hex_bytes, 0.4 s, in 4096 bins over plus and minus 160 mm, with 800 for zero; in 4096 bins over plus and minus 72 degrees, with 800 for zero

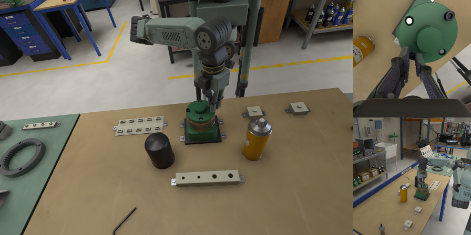R 59 457 441, 0 100 0, -62 0 78, 11. Base. Camera 600, -11 75 65, 99 15 0

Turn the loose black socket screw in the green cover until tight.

7F77E37F48037FF978C91800800800
